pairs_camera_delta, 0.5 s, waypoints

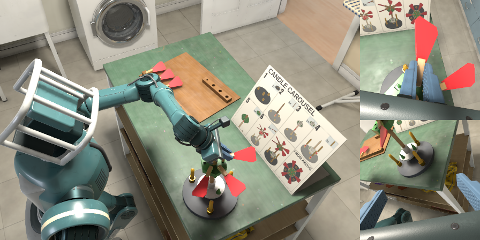R 14 384 933, 38 -29 88, 76 63 -12, 110. L 153 110 1084, 65 42 64, 8 79 -60, 11. Base. Camera 1180, 0 -64 -77

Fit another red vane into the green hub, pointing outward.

R: position x=+0 y=+0 z=+0 | L: position x=+2 y=+8 z=+13 grip=-11 | base forward=+0 left=+0 turn_left=+0.0
